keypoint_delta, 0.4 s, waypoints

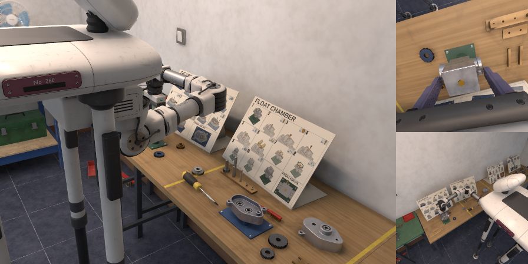R -160 626 1441, 0 100 0, -59 0 81, 84. Base. Camera 753, 2 43 90, 100 -6 0

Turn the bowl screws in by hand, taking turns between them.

R491499491502500501500500500 B500500500
